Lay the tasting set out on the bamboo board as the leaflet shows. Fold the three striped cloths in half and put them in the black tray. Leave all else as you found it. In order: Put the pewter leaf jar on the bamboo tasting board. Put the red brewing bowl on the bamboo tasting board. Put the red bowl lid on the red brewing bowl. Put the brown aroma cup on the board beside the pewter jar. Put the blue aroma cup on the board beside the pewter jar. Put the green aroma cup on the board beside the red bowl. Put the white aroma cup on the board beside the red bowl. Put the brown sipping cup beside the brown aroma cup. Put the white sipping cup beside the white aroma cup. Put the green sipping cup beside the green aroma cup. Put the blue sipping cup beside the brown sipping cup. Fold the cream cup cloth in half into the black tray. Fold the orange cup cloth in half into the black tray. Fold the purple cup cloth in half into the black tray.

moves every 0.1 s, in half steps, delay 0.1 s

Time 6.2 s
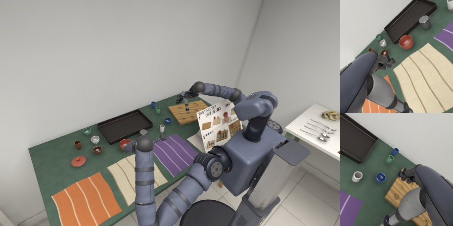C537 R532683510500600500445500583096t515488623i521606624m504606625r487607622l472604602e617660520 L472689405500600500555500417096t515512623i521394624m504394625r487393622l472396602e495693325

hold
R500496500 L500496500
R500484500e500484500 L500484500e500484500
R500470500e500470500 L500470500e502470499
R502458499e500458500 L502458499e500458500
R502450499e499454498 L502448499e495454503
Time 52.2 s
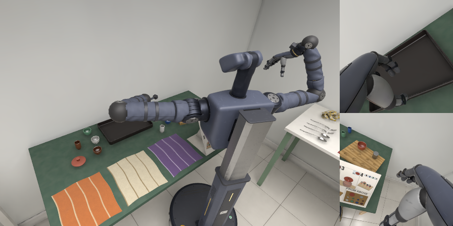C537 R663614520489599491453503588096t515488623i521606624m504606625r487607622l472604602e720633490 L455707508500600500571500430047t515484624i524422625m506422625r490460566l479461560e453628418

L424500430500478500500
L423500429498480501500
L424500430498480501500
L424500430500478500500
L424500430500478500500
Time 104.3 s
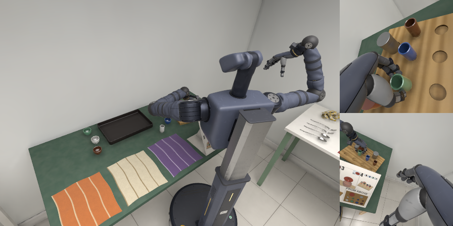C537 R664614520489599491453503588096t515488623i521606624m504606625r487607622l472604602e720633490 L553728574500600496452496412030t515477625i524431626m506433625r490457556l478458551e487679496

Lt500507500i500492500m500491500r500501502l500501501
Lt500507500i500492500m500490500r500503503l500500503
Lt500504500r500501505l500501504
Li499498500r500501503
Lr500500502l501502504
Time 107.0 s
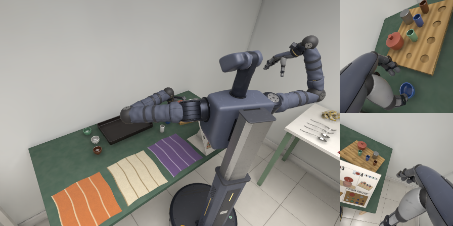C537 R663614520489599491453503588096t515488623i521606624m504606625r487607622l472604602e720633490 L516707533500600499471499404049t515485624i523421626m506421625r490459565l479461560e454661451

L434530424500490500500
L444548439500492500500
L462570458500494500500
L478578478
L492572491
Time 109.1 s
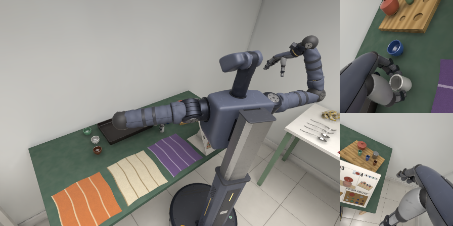C537 R664614520489599491453503588096t515488623i521606624m504606625r487607622l472604602e720633490 L500732514500600500480500402029t515477625i524432626m506433625r490459565l479461560e451652430

Lt501495499i500504499m500500499
Lt501489498i500507499m500501499r500500499l500500499
Lt501490499i500506500r500500497l501500497
Lt501490499i499506499m500503499
Li499507499r500500497l501499497
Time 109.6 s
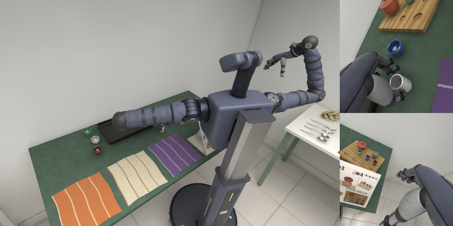C537 R664614520489599491453503588096t515488623i521606624m504606625r487607622l472604602e720633490 L500732514500600500480500402027t515476624i525433626m506434625r490459563l479461558e451652430

Li499507498r500500497
Lt501490498l500500498
Lr500500497l500500498
Li498507498l500500498
L500498500t502489498r500499497l500499498
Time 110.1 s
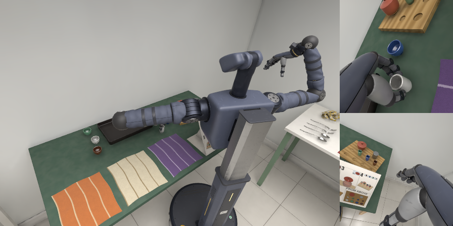C537 R663614520489599491453503588096t515488623i521606624m504606625r487607622l472604602e720633490 L500732514500600500480500402027t514476625i525434626m506434625r490459559l479460554e451652430

L500488500m500504499l500499498
L500476500i499508498
L500462500r499499499l500499499
L501448502t501488497l500499499
L506436508500504500500r500499499
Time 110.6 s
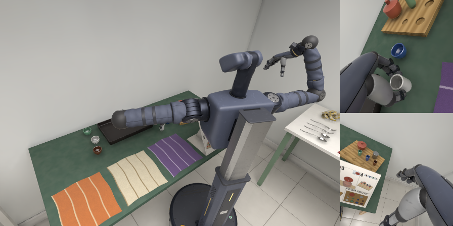C537 R663614520489599491453503588096t515488623i521606624m504606625r487607622l472604602e720633490 L500726514500600500480500402027t515476625i524434626m506434625r490458557l478459552e451649429

L512430518500510500500r500499499
L524436537500518500500
L537450555500528500500t502488497e498528554
L543466565500532500500t502487497e503544573
L547478570500534500500i498509497e509546585
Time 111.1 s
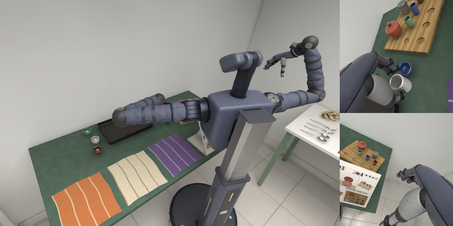C537 R664613520489599491453503588096t515488623i521606624m504606625r487607622l472604602e720633490 L506709523500600500464500407027t515476624i524434626m506434625r490457556l478458551e450650434

L549488570499536498500e515546591
L548492571500536500500
L549498570500536500500
L549500570502536499500
L548502571502538499500
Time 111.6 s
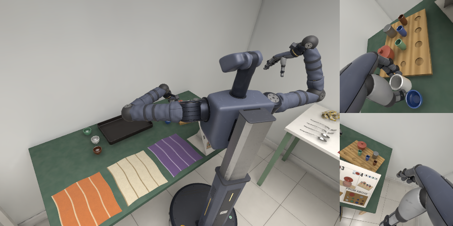C537 R663613520489599491453503588096t515488623i521606624m504606625r487607622l472604602e720633490 L520707543500600499434500425027t515476624i524433625m506434625r490457556l478458551e455662459

L548504571501536502500
L549510570501536502500
L547518567502534499500
L537534555502528499500
L526550538501520502500
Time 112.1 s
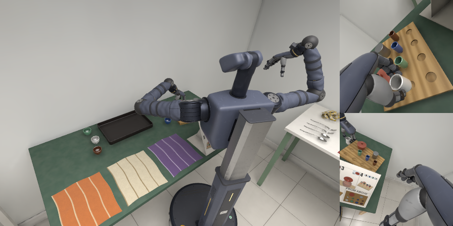C537 R664614520489599491453503588096t515488623i521606624m504606625r487607622l472604602e720633490 L533710562501600500413500451027t515476624i524433625m506434625r490457556l478458551e469668483

L512554518501510502500
L503548505
L498536501502500499500
L499526498
L500512500
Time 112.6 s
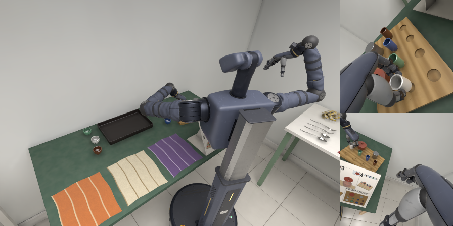C537 R663613520489599491453503588096t515488623i521606624m504606625r487607622l472604602e720633490 L535723566500600500410500457027t515476624i524433625m506434625r490457556l478458551e476674488

hold
hold
hold
L499504498
L497510499497500499500
L498512501
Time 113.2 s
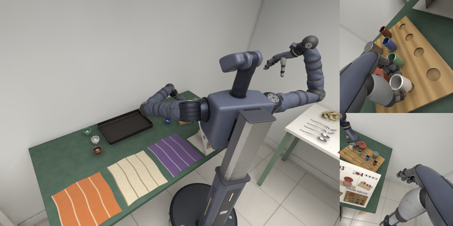C537 R664614520489599491453503588096t515488623i521606624m504606625r487607622l472604602e720633490 L535724566500600500410500457027t515476624i524433625m506434625r490457556l478458551e476674488

L501512502
L500512500
L499510498
hold
L500502500
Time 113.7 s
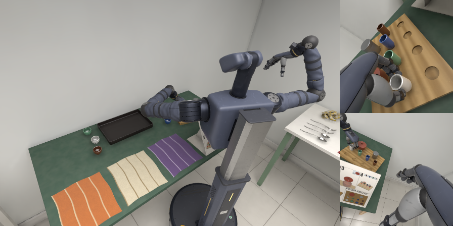C537 R664614520489599491453503588096t515488623i521606624m504606625r487607622l472604602e720633490 L535728566501600499410500457027t515476624i524433625m506434625r490457556l478458551e477676488

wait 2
Lt501491499i499507499m500503499
Lt500497500i500502500m500501500
Lt500501500i500499500m500499500
Lt500502500i500498500m500498500
Lt500503500i500497500m500496500
Lt500504500i500496500m500496500
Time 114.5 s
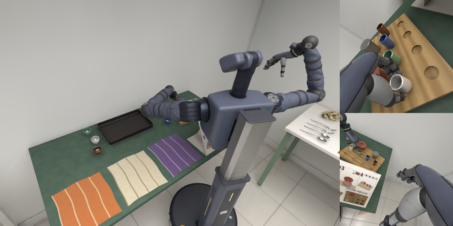C537 R664614520489599491453503588096t515488623i521606624m504606625r487607622l472604602e720633490 L535728566500600499410500457030t515478625i524432626m506433625r490457556l478458551e477676488

Lt500508500i500490500m500490500r500500503l501502502
Lt500506500m500491500r500501504l501503503
Lr500502507l500502505
Lr500501504
Lr500499503
